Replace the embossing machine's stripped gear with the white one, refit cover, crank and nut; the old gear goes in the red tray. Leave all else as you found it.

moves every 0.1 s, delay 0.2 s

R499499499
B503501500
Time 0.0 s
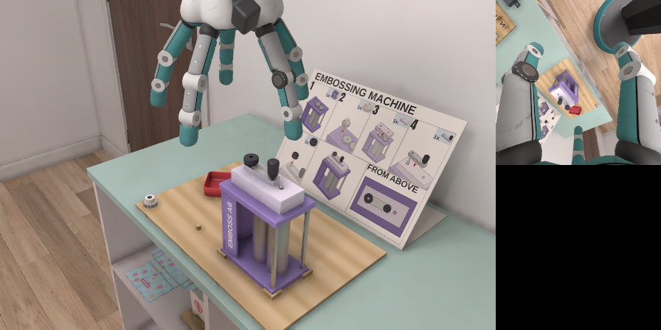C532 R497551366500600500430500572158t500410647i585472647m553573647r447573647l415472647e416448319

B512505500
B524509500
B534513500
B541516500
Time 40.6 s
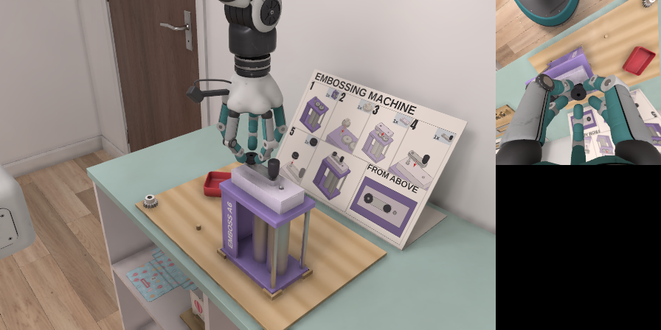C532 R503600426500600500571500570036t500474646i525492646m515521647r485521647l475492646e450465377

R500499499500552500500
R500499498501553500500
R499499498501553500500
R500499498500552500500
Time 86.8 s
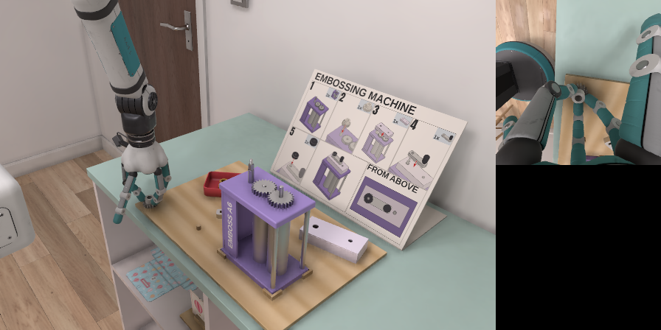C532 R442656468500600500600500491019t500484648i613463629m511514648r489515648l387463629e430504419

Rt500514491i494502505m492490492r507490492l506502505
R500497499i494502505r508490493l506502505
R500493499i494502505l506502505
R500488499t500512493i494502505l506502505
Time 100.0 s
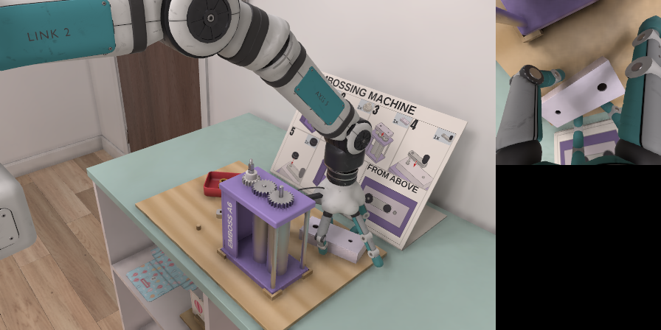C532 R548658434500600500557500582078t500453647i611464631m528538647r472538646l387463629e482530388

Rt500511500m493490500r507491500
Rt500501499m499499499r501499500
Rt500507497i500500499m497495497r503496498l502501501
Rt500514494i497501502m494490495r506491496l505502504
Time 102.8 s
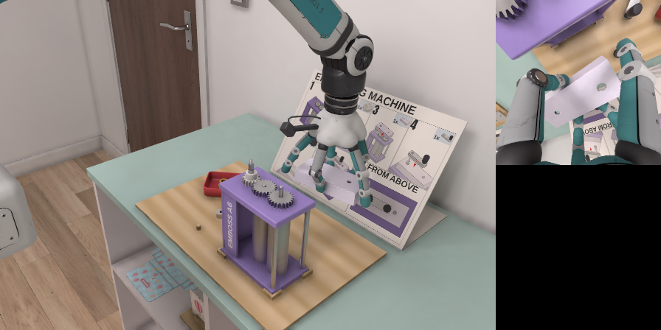C532 R541618433500600500566500575060t500463646i590471645m522531646r478531646l411471645e474495384

R463465482499506500500
R461469481499506501500
R463477482500505501500
R468485483500503501500
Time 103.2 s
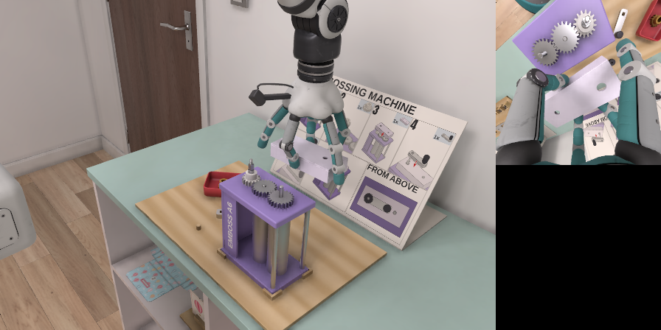C532 R527601426501600500572499569060t500463646i590471645m522531646r478531646l411471645e462475378

R474494487499502501500
R481501490499502501500m495485495r504486495
R488507493
R494509496
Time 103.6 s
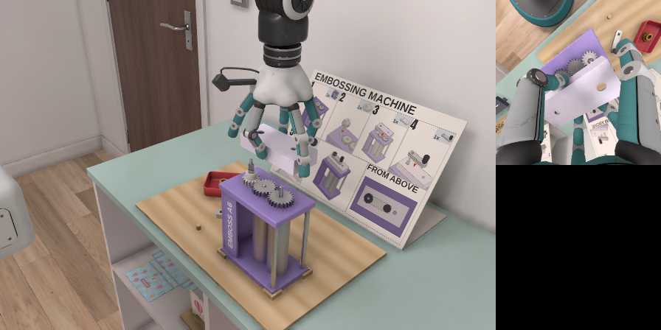C532 R513594420500600500576500565060t500463646i590471645m522531646r478531646l411471645e453465372

R498508498
R499505499
hold
R499500498
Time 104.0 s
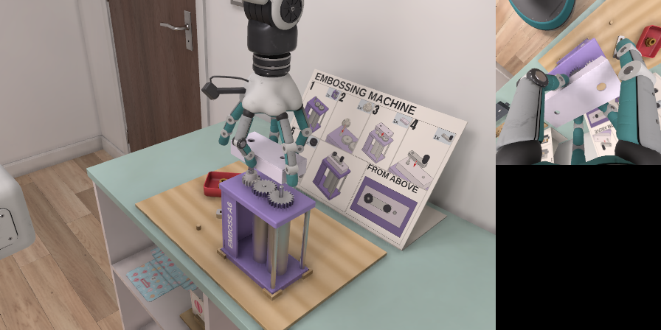C532 R510598419500600499577501564059t500462646i590471645m522531646r478531646l411471645e453465373

hold
hold
hold
Rm496484495r503486496
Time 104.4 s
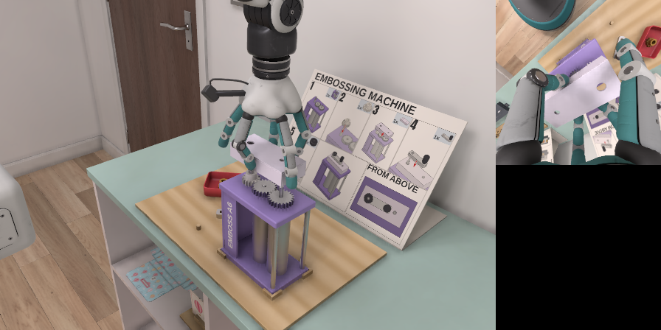C532 R510599418500600499577501564059t500462646i590471645m522531646r478531646l411471645e453465373

R501499499
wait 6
R500503499
R500507499
R500514499
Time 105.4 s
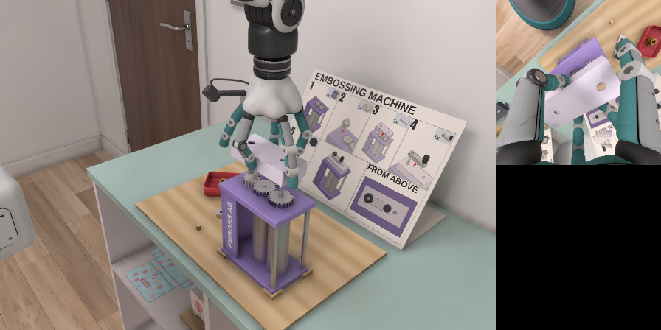C532 R510599418500600499577501564059t500462646i590471645m522530646r478531646l411471645e453465373

R500518499501500500500
R499519499
R499517499
R499513499
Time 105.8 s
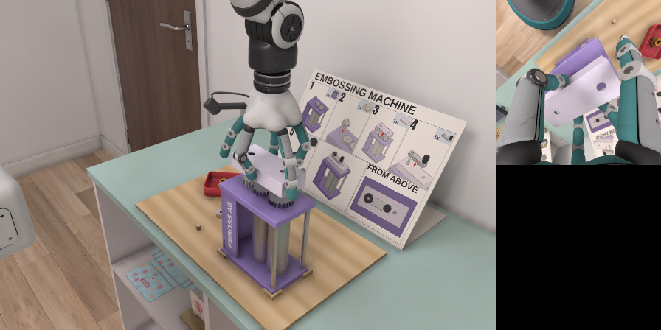C532 R510606419499600500577501564059t500462646i590471645m522530646r478531646l411471645e456468375

R500510499m497484495
R500507499
R500506499
R500504499
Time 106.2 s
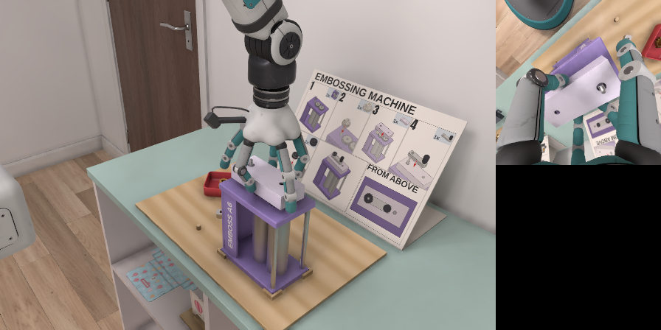C532 R510611419499600500577500564060t500462646i590471645m522530646r478531646l411471645e458471377

R500503499
hold
hold
Rt500514495m496489497r503490497
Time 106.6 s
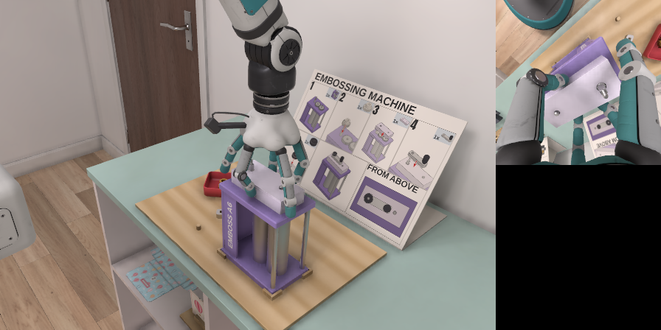C532 R510613419500600500577500564059t500462646i590471645m522530646r478530646l411471645e459472378

Rt500505499m499496499r501496499
Rt500499500m501500500r499500500
Rm501500500r499501500
Rm501501500
Rt500500499r499501500
Rt500498500i503499499m503503500r498502500l497499499
Rt500493500i510497495m505506500r495506500l490497495
R500496499t500492500i515495490m505506500l487496493
R500492499t500495500i514496490m503504500l487496492
R499485498t500499500i508498494m501502500l488496491
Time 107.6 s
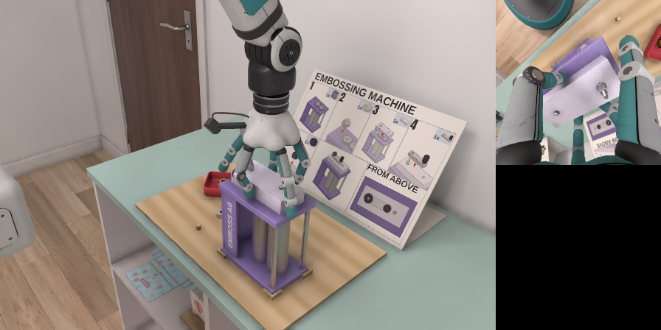C532 R510613419500600500577500564072t500456647i596468642m526535647r474535646l406469642e459472378

R499479498i507498495l490497492
R500477499i506498495l492498494
R500478499
R500483499i506498495l497499498
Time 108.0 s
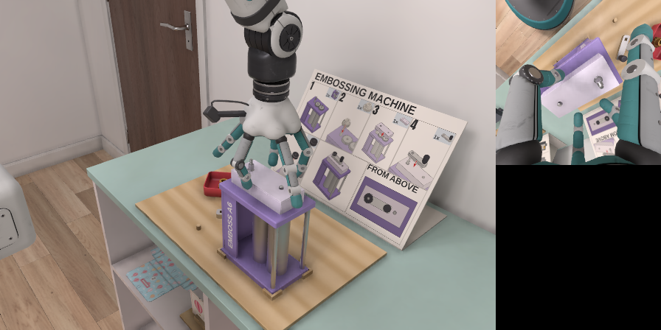C532 R510607419500600500577500564078t500453647i606466635m528538647r472538646l392465633e457469376

R499489499
R500494499
hold
Ri502499498
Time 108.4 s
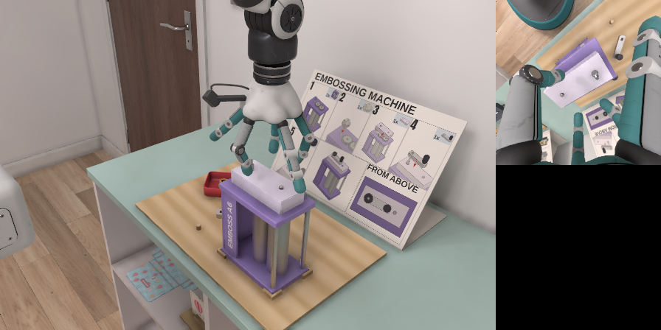C532 R510601419500600500577500564078t500453647i611464631m528538647r472538646l387464629e454466374

hold
R499499499t500502500m499499500r501499500
R498496500t500505500m497496500r503496500
R497492503t500508500m495493500r505494500
R494490510t500510500m493491500r506492500
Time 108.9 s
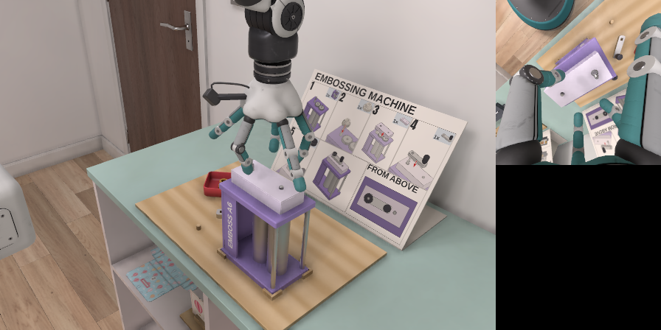C532 R510600419500600500577500564077t500454647i613463629m528538647r472538646l387464629e454466374

R491490518t500511500m493490500r507491500
R487494527t500510500m493491500r506491500
R483499535t500505500m497496500r502496500
R481507538500496500500t500503500m498497500r502496500
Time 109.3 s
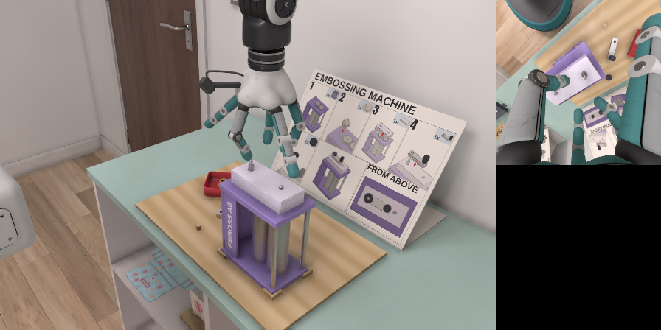C532 R507597425500600500577500564054t500466647i613463629m520528647r479529646l387464629e452465374

R482513537500491500500t500502499i499500500m498498499r501499500
R484518532500482500500t500508497i498501502m496494497r504495498l502500502
R486521526501474500500t500501500i500501500m499499500r501499500l500500499
R489523521501469500500t500502499i501500499m498498499r502498499l501500500
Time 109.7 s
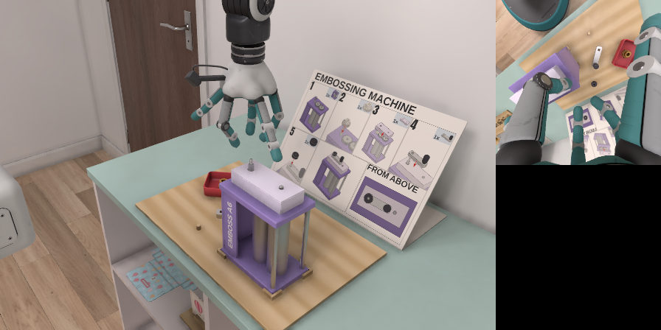C532 R500601441500600499570501571044t500471646i612463630m517524646r482525646l387464629e450469383

R491525518501468500500t500506498i499500500m496495498r504495498l502501502
R491529516501469500500t500498501i504498496m501501501r500500501l498499499
R492532514501472500500i504499496
R493538513501480500500i504499496m503504502
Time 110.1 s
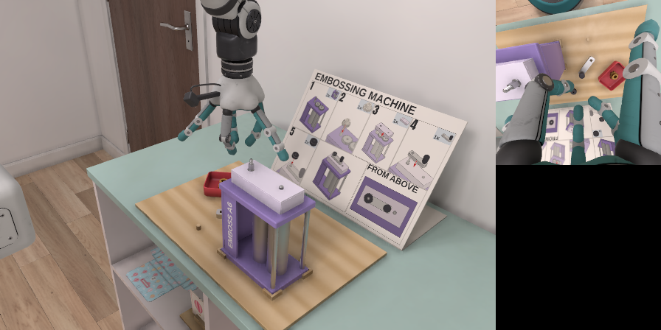C532 R495611450500600499532501595033t500477644i608465634m514520645r485521645l389464630e451476392

R494543511500488500500i503499497l499500499
R496544507i502499498
R497541504
R499534502i504499496
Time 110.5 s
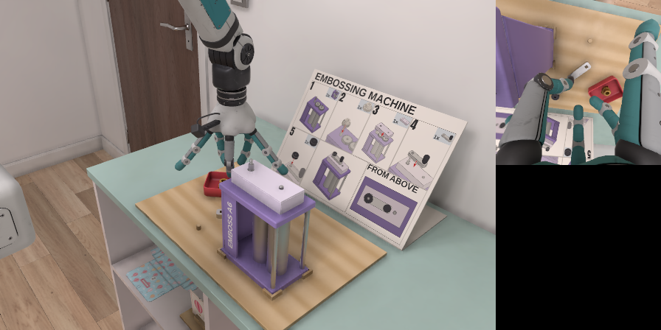C532 R493629456500600499506501600041t500472646i609465632m517523647r483523647l389464631e453488400

R499527500
R500518499
R500512498
R500506499
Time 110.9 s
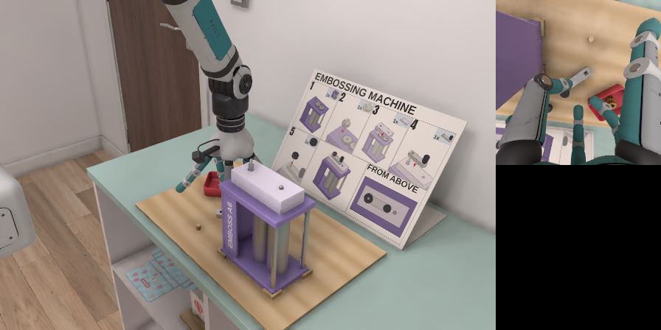C532 R492643457500600499507501600041t500471646i610464632m517523647r483523647l389464631e456499405

R500503498
R500500499
hold
hold
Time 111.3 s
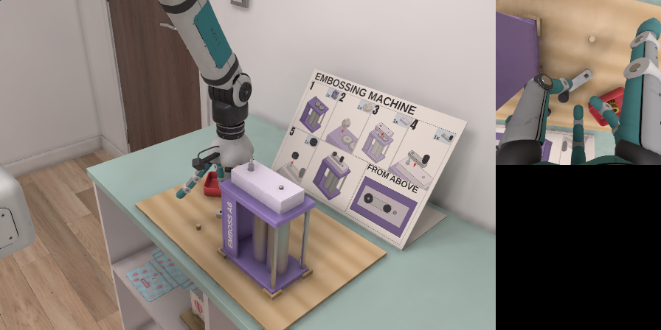C532 R492646457500600499507501600041t500471646i610464632m517523647r483523647l389464631e456502406

R500502498
R500506498
R500513498501499500500
R500518498
R500520497500499500500
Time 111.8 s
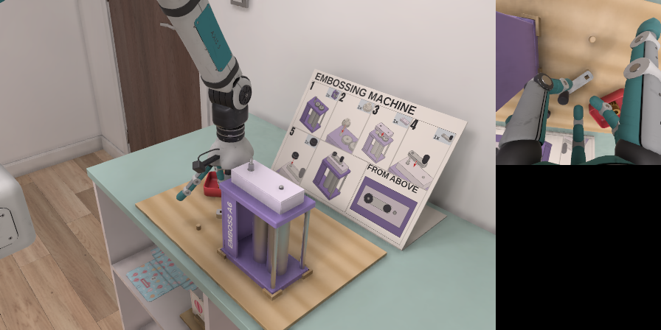C532 R492648457500600500506500600041t500471646i610465632m517523647r483523647l389464631e457503406

R500518498
R500514498
R500509499
R500505499
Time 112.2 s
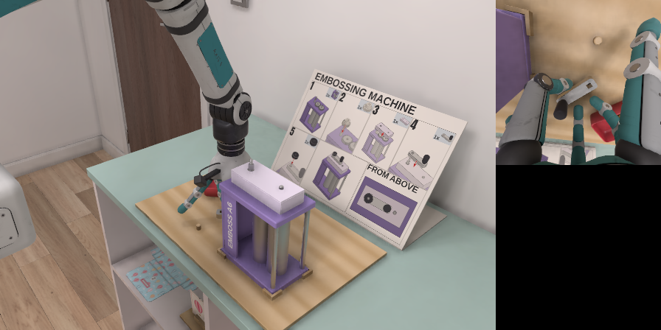C532 R492656457500600499505501600041t500471646i610465632m517523647r483523647l389464631e458510408

R500503499
hold
R500499499
hold
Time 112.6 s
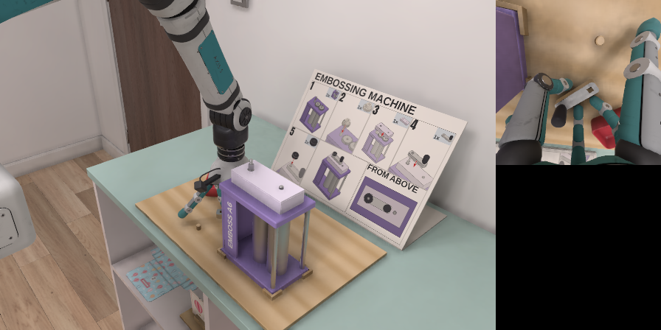C532 R492659457500600500505500600041t500471646i610465632m517523647r483523647l389464631e458512409

hold
Rt500503500i503499497m498497500r502497500
Rt500507500m496494500r504494500
Rt500510500m494492500r506492500
Rt500511500m493491500r507491500
Rt500509500m495493500
Rt500504497i502499498m498496497r503496497l499500499
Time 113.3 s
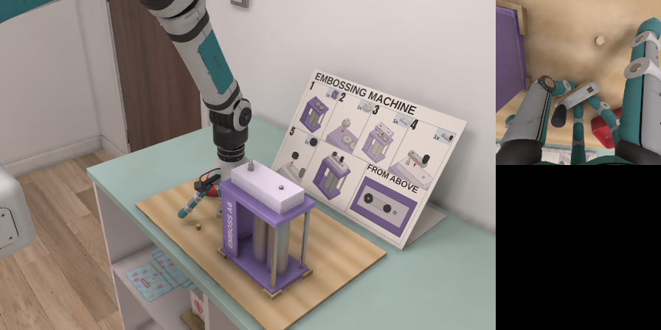C532 R492659457500600500505500600030t500478647i610464632m514519647r487518647l389464631e458512409

Rt500510493i499500501m495493494r505492494l502501502
Rt500515489i496501504m493488491r508488491l505502504
R500497499t500515491i493502505m493490493r506489493l507502506
R500493499t500515492i493502506m494489494r506488493l507502505
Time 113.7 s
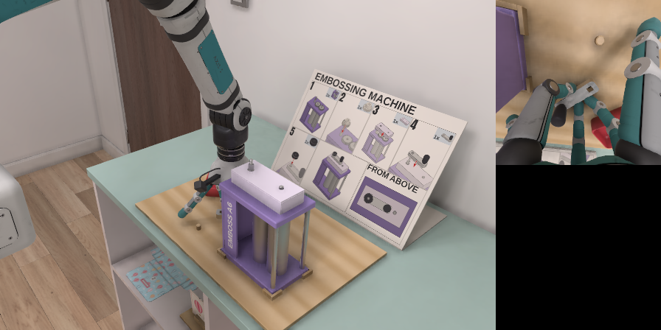C532 R492659457500600500505500600021t500481646i610464632m510515646r490515647l390464632e458512409

R500488499i494502505l506502505
R500483498i494502504m495488494l506502504
R500483498l506502504
R500487499i498501501m496489494r505488493l503501502
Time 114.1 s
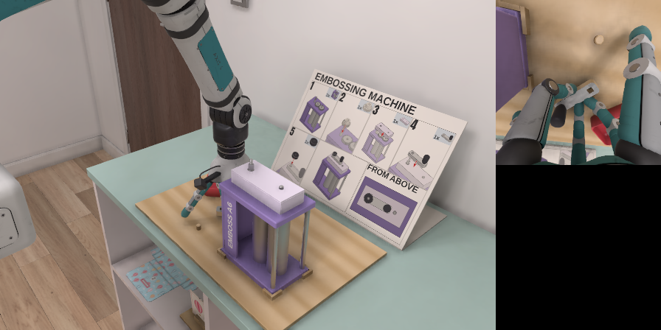C532 R492656457500600500505500600019t500482646i603466637m509515646r491515646l397467638e458510408

R499493499t500515491l503501502
R500496499
hold
hold
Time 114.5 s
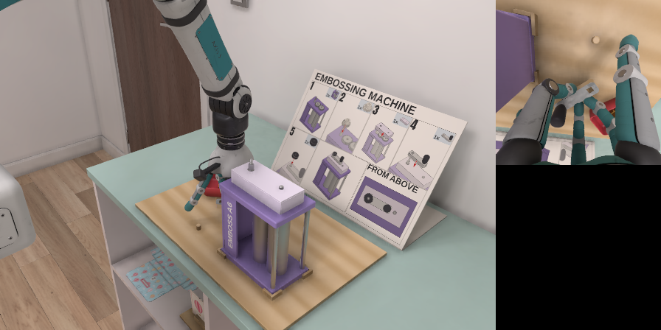C532 R492651457500600500505500600019t500482646i595469643m509514646r491515646l402468641e457506407

Rm496488494r504487493
R500496499
R500490499
R500482498
R500475498
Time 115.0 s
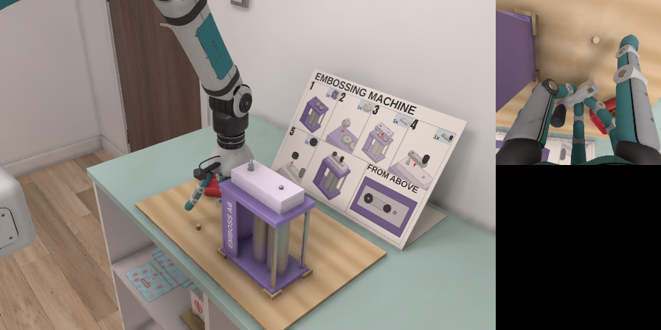C532 R492651457500600500505500600019t500482646i595469643m509514646r490514646l404469642e457506407

R500466497t500516491m497488494r503487494
R501458496
R502452495
R503449493
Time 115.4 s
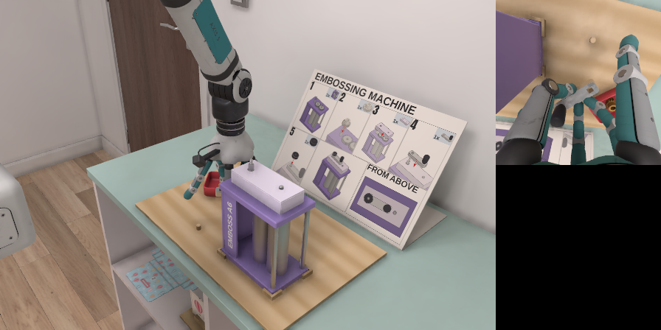C532 R492641457500600500505500600019t500482646i595469643m509514646r490514646l404469642e456498405

R504449490500503500500
R505450487500507500500m498487494
R506453485499512500500
R507456482499518500500
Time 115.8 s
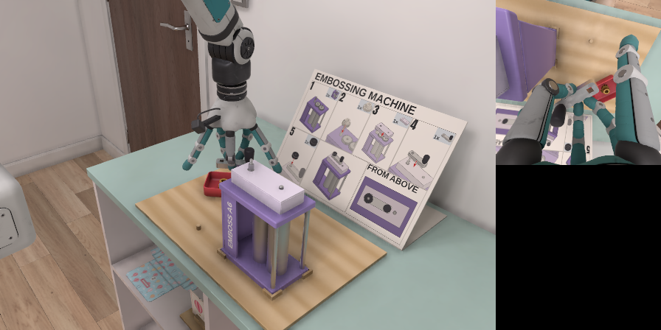C532 R493620454500600500507500600019t500482646i595469643m509514646r490514646l404469642e452483397

R509461478499522501500
R511466474499524501500
R512473471499524500500
R513479468499523500500
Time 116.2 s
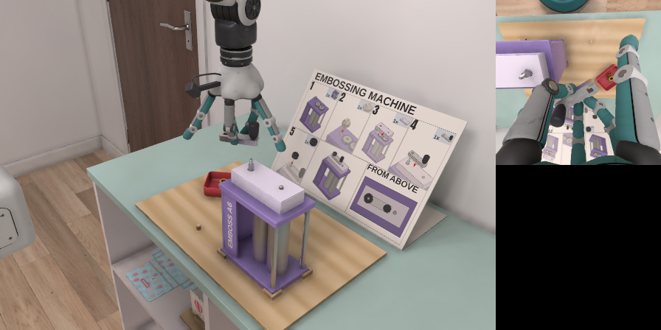C532 R496602447500600500531500595019t500482646i595469643m510514646r490514646l404469642e449471387

R514488466499521500500
R514497465499519500500m499487494r502487493
R513504468499516500500
R511509473499513499500
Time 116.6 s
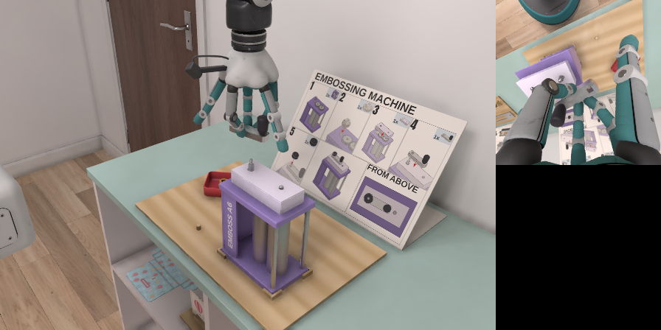C532 R502593434500600499561501579019t500482646i595469643m510514646r490514646l404469642e448465378

R508512480500510499500
R505511488500506500500
R502508494500503500500
R500506497
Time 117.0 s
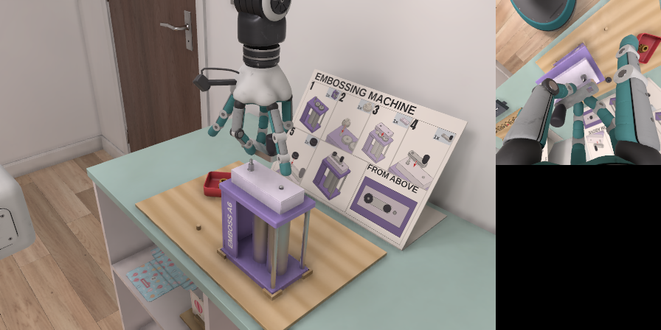C532 R506597423500600498575502566019t500481646i595469643m510514646r490514646l404469642e451464375

R499503498r501487494
hold
R500499499
hold
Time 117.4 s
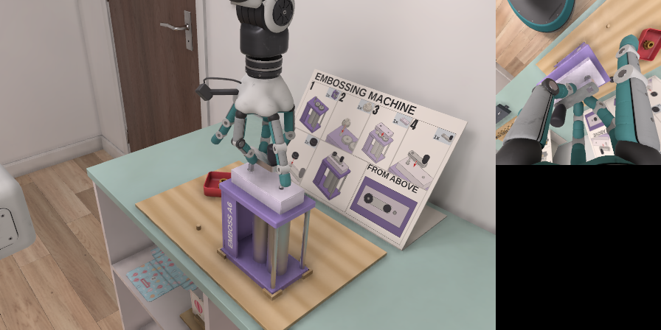C532 R507600422500600498577502563019t500481646i595469643m510514646r490514646l404469642e452466375

hold
Rm500488495r500486494
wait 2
R500503499499499501500
R500508499499499502500
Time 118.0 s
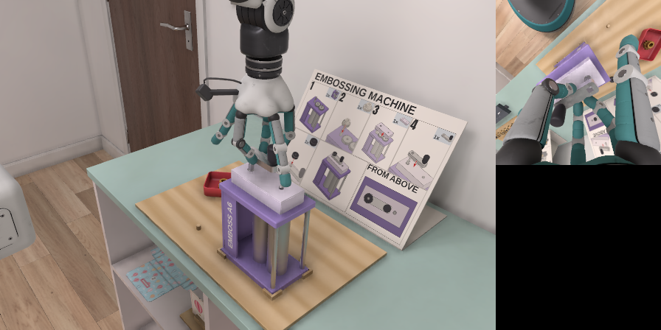C532 R507600422500600498577502564019t500481646i595469643m510514646r490514646l404469642e452466375

R501510499
R501510499
R500507499
R499503499
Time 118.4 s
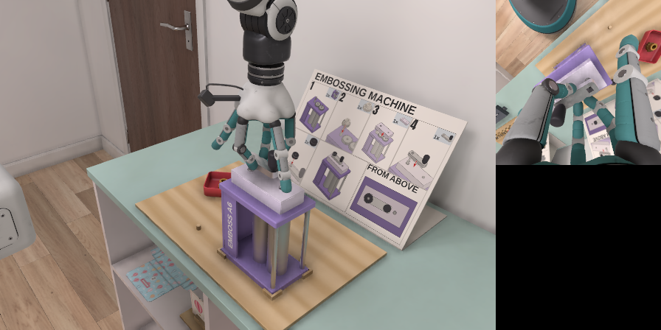C532 R507604422498600497577504564019t500481646i595469643m510514646r490514646l404469642e454468377

R499501498
hold
hold
hold
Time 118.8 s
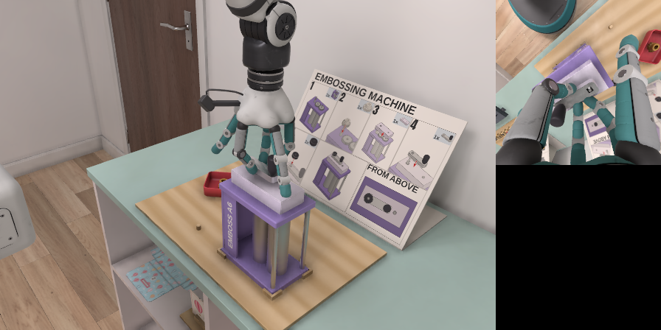C532 R507605422498600497577504564019t500481646i595469643m510514646r490514646l404469642e455469378

R500501499t500517490m501488495r500487494
R500504499
R500505499
R500503499
hold
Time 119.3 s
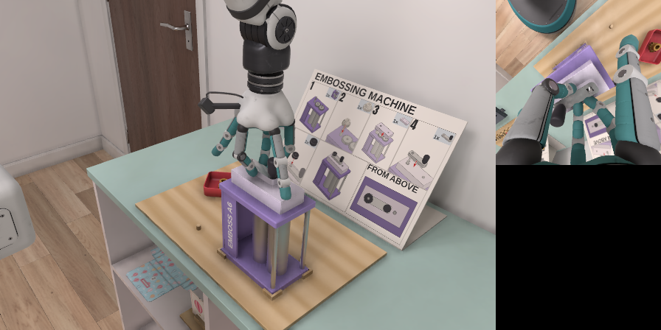C532 R507607422498600497577504564019t500481646i595469643m510514646r490514646l404469642e456469378

hold
R499500499500499500500t500513493i504499498m501491497r500490496
Rt500505498i501499499m500497499r500497499
Rt500499500i499500500m501500500r500501500
Ri499500501m501501500
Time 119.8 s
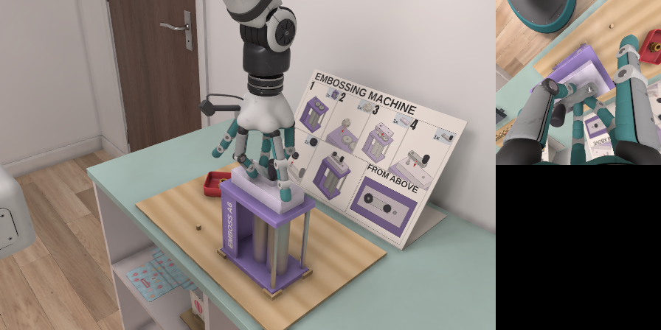C532 R507607422498600497576504565019t500481646i595469643m510514646r490514646l404469642e456470378

Ri497501502r499501500
Rt500500499m501501500
Rt500497499i502499499m503503500r497503500l497499498
R500499498t500493500i509497494m506507501r494507501l493498495
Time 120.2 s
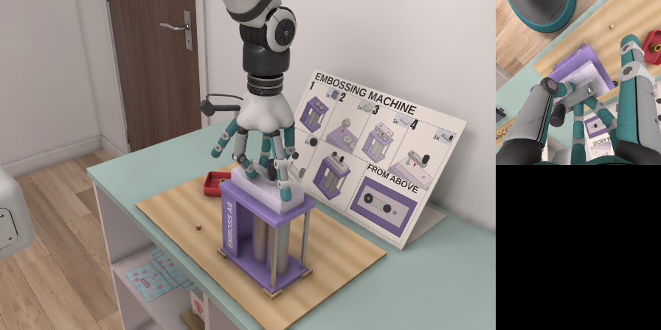C532 R507607422498600497576504565022t500479647i595469643m510515646r490515646l404469642e456470378

R500496498t500490500i512496491m509510501r491510501l491497493
R500492499t500494500i508497494m508510501r492510501l488496491
R500485499t500498500i510497492m504505500r496505500l490497492
R500479499m500501500r500501500l493497494
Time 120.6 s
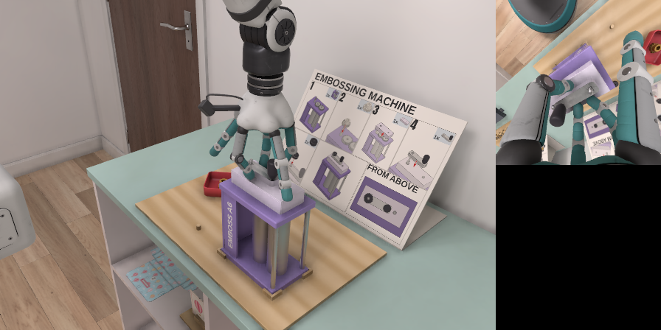C532 R507607422498600497576504565036t500473646i600467640m515520646r485520646l399467639e456470378

R500477498500501500500i507498494m498498500r502498500l496499496
R500478499i504499496l498499498
R500483499i504499496
R500489499
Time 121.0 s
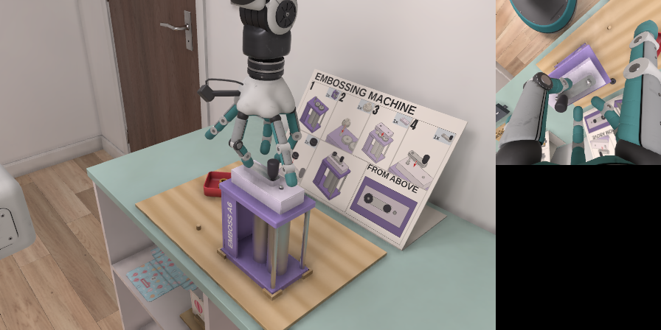C532 R507600422498600497576504565044t500471646i609465633m518525646r482525646l389464631e453466376

R500494499
hold
hold
hold
